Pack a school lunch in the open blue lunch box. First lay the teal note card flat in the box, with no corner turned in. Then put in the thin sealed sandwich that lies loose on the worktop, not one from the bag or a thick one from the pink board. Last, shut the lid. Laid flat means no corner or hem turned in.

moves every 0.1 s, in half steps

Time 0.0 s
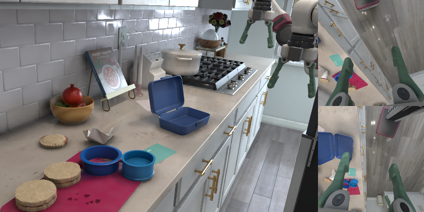C519 R599536558500600500578500437100e602477617 L601557467500600500578500437100e658519478

R500500500500500500475
R503500497499504498500
R506502493498512491500
R512506487497526480500
R518510480494540471500
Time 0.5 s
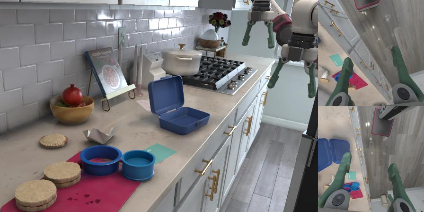C519 R601537556510599497567491426092e601478617 L601556467500600500578500437100e658519478

R523510473495552461500 L500500500
R524506468497564453500
R520502466503568449500
R514500467505568447500
R508498467510568447500
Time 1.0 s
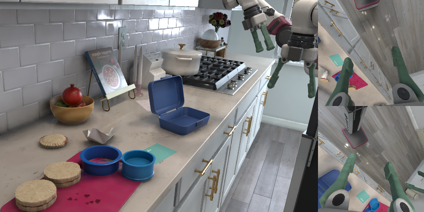C519 R606538548544588482511475404075e592487617 L601557467500600500578500437100e658520478

R501496467512568445500
R493494469516566446500
R485494473520564446500
R476496474521562444500
R469496476523560442500
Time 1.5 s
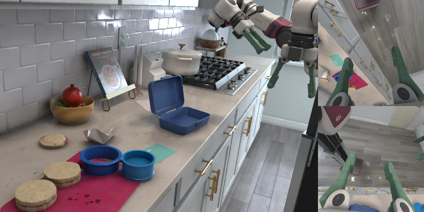C519 R602537539567559456440508420075e586498620 L601557467500600500578500437100e658520478

R462498480526560441500
R455502484526558441500
R447504490526556439500
R441508495529554438500
R435512502529552438500
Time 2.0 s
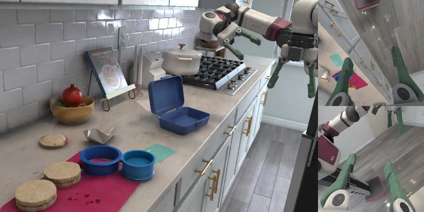C519 R587538537564533431431565467075e585508624 L601557467500600500578500437100e658519478

R431514509527550437500
R426518516526550435500
R420522524524550432500
R417524534522548432500
R416526544520546431500e512526522
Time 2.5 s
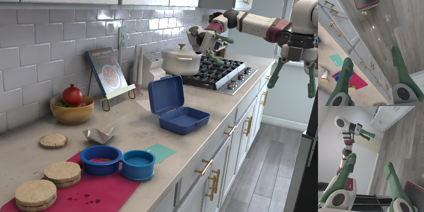C519 R568543543545517412475597506075e587516630 L601557467500600500578500437100e658519478

R418526553516546432500e513516520
R420524560511544434500e514504517
R426522568508542438500e513502514
R430522573505540441500e515510519
R437522579500538444500e518514522
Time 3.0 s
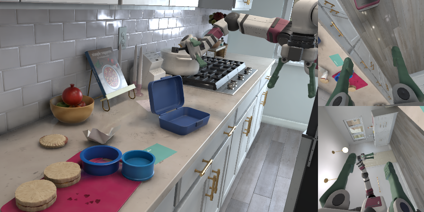C519 R547550561513506401541591511075e592519635 L601556467500600500578500437100e658519478

R442522585496538444500e520514523
R449524589495538446500e522514523
R455526589493538448500e524514524
R463532589490538449500
R470540587490538449500
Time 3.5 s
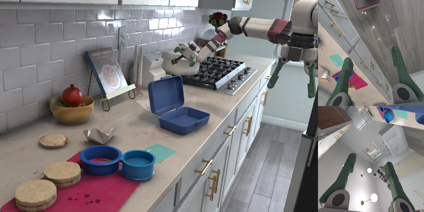C519 R533558588475502403582554479075e598524642 L601557467500600500578500437100e658520478

R479544577493536454500
R489546566494530458500
R495548553493526460500
R498552548495526461500
R504556543497526462500
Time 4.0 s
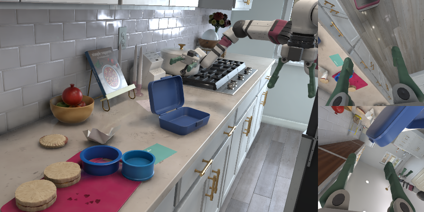C519 R531572605451510413587517453075e606528648 L601557467500600500578500437100e658519478

R511558539497524462500
R516558532495522461500
R519556527496520463500
R518546518496516470500
R516534511499510477500
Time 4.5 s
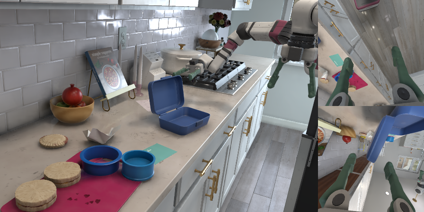C519 R535586612441523423577487437075e612530651 L601556467500600500578500437100e658519478

R511520505500506485500
hold
hold
R499500498500498500490
R494502492502498499500
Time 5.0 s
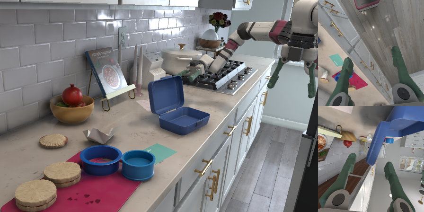C519 R536588612441526424575484436075e613530652 L601557467500600500578500437100e658519478

R486504485506500495500
R477506472511498493500
R469508464514496489500
R466510459514496487500
R468510461514496487500
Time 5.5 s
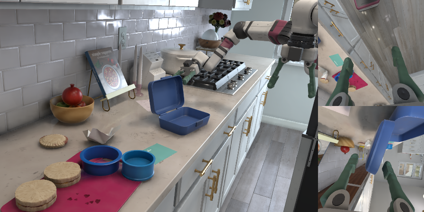C519 R529590604446540425576483437065e607529648 L601557467500600500578500437100e658520478

R472508467514498489500
R476506474511498493500
R484504483508498494500
R492502491
R497500495
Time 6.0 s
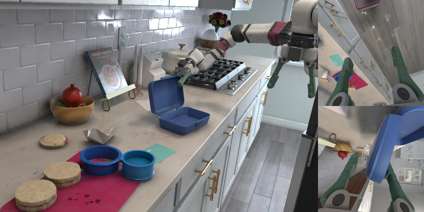C519 R524592598450548428576484437065e604533646 L601557467500600500578500437100e658519478

hold
hold
hold
R500500500
R500500500500500500460
R500500500500500500460
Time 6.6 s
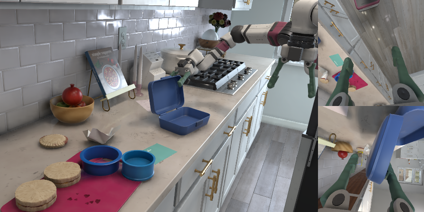C519 R524592598450548428576484437065e604534646 L601556467500600500578500437100e658519478

R500500500500500500460
R500498500500500500460
R502498501500500500460
R502500501500500500460
R501500498500500500460
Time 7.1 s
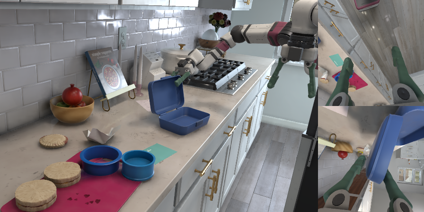C519 R524592598450548428576484437027e604534646 L601557467500600500578500437100e658519478

hold
hold
hold
R502498501500500500500
hold
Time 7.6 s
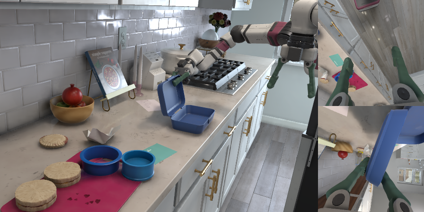C519 R523592598450548428576484437004e604534646 L601557467500600500578500437100e658519478

hold
hold
R500500500
hold
hold
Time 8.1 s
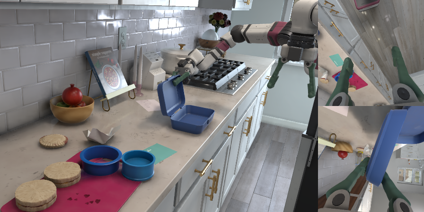C519 R524592598450548428576484437004e604534646 L601557467500600500578500437100e658519478

R493492494501500502500
R483482489501498504500
R470468483499496510500
R459454477499494516500
R454444474499494518500
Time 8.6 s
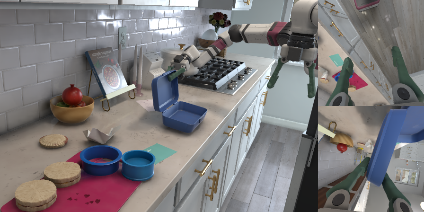C519 R516584594448545427579493439004e600533643 L601557467500600500578500437100e658519478

R454440472501494519500
R459440471502494521500
R462446474502494521500
R473458479502496515500
R483474487501498511500
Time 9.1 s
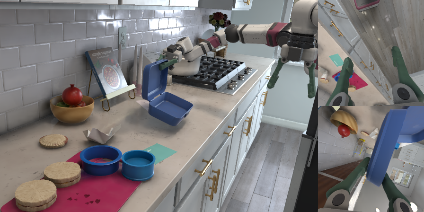C519 R505571588445538426582509444004e595533639 L601557467500600500578500437100e658520478

R493486494
hold
hold
hold
hold
R502498499496500499500
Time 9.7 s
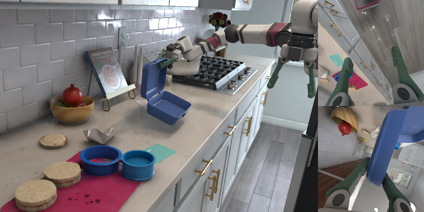C519 R505570587444538426582511444004e594533638 L601557467500600500578500437100e658519478

R499494498498500501500
R493486494500500506500
R487476488503498511500
R480468477505498518500
R473462471509498526500
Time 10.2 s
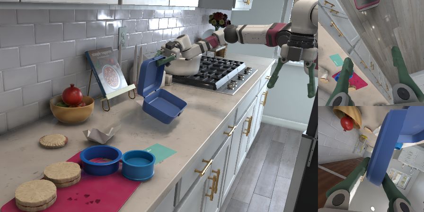C519 R501566585442535427581520445004e592534637 L601557467500600500578500437100e658519478

R472460469510498530500
R474464469512500531500
R480468469514500529500
R484468470516500530500
R486470471516502530500
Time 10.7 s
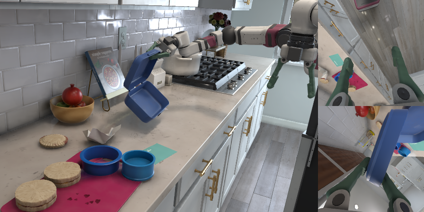C519 R494558577434529430573547450004e589535633 L601557467500600500578500437100e658520478

R488472469516502530500
R490474470519502528500
R492474471519502528500
R495474469521502529500
R497476468521502529500
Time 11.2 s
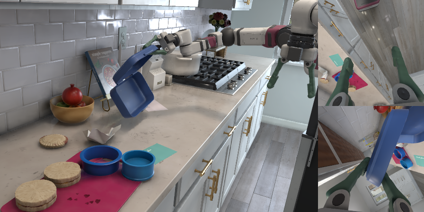C519 R491550568425522438554576463004e587537630 L601557467500600500578500437100e658519478

R499476466518502530500
R502478465518500530500
R503480463519500528500
R504482459519500528500
R507486456520500531500
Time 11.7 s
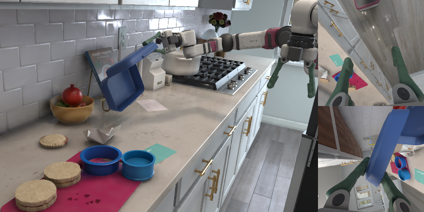C519 R491546560420514442533592477004e585544625 L601557467500600500578500437100e658519478

R508490450519498533500
R510494447518498532500
R509500440518498532500
R512506433520498531500
R513510427523498530500
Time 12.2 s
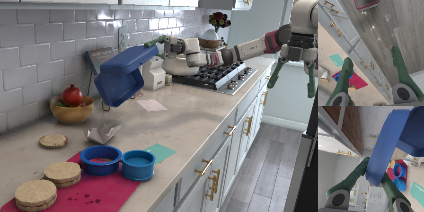C519 R493545543417501444503600497004e584561611 L601557467500600500578500437100e658520478

R515512421523498530500
R514514417525498528500
R514516417526498526500
R515514421524498524500
R515512427523500521500
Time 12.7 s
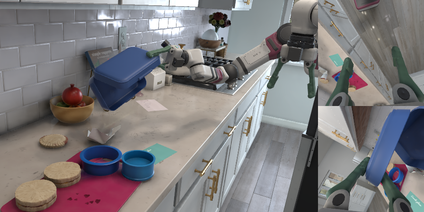C519 R495550521418494442479596520004e586573588 L601557466500600500578500437100e658520478

R515506444520500516500
R511502464514498510500
R508500481508498509500
R504498495
hold
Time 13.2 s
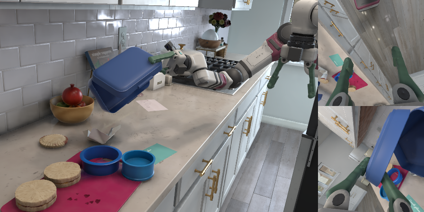C519 R497552511419494442471590531004e587575579 L601557466500600500578500437100e658519478

hold
hold
hold
R504494499501500502500
R506492502
hold
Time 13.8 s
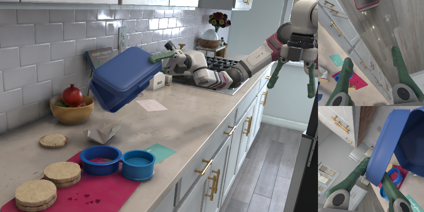C519 R497551511419494441471590531004e587575579 L601557467500600500578500437100e658519478

hold
hold
hold
R502488501e501492498 L502490501e500492500
R502472501e501476498 L502476501e500476500
R504456501e499462498 L502460501e500460500
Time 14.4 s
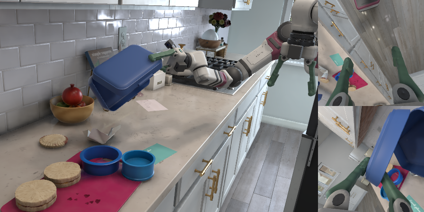C519 R497549511419494442471590531004e587573579 L601554467500600500578500437100e658517478

R504450501e499458498 L504454501e500454500
R504452501e501460498 L504456501e500458500
R504464501e502466499 L502468501e501470498
hold
hold
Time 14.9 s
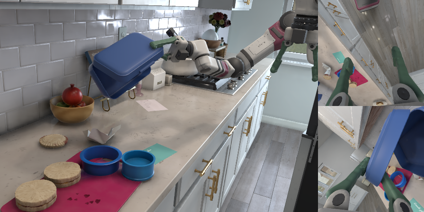C519 R498539512419494442471590531004e587563579 L601545467500600500578500437100e658508478

hold
hold
hold
R507492506498502499500
R509490511495502496500
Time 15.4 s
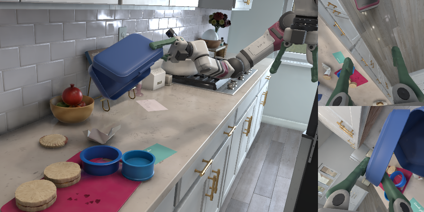C519 R498540512419495442472591531004e587564579 L601545467500600500578500437100e658508478

R515492519488502492500 L504498501
R517492526483502489500
R520490531479504486500
R524488532476504482500 L502498501
R525490535476504482500
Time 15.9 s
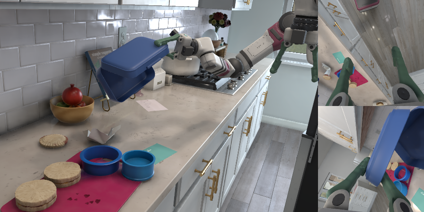C519 R502538519416497445487598515004e588565587 L601545467500600500578500437100e658508478

R525490535478504483500
R526490533478504481500
R524492532478504481500
R522496532478504483500
R522496532478502481500
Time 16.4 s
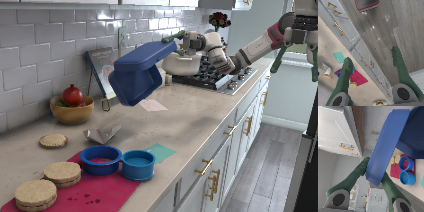C519 R509537528414503449507600494004e590564598 L601545467500600500578500437100e658508478

R520498531478502481500
R519502528478504481500
R517506526478504481500
R518508524478504481500
R516510524478504481500
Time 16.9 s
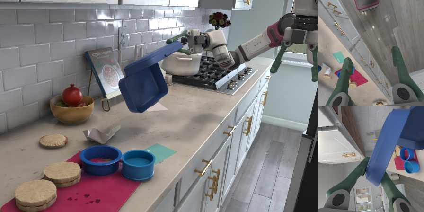C519 R514539536414509450526593473004e591561609 L601545467500600500578500437100e658508478

R514514523479504479500
R512518522479504479500
R513520520479504479500
R513524520479506479500
R513524520480506477500
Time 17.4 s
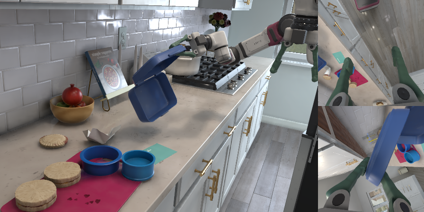C519 R517545541415517451543577453004e593557618 L601545467500600500578500437100e658508478

R511526520482504478500
R511526518482504478500
R511526518479504479500
R511526518479504479500
R513528520480506477500
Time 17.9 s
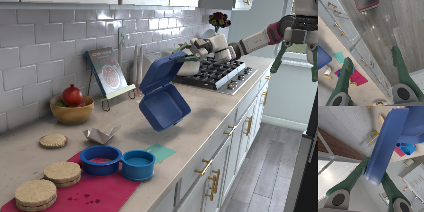C519 R520553547418526450555556438004e595553625 L601545467500600500578500437100e658508478

R513526519480506475500
R513526519480504477500
R514526517480504477500
R513530519480506477500
R513532519480506477500
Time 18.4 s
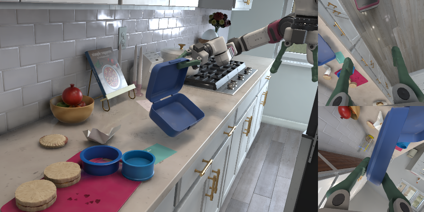C519 R523561551422534448562529427004e598548632 L601545467500600500578500437100e658508478

R513536520480504475500
R514540523482504476500
R517546526482506476500
R519552528482506476500
R518556530484506476500
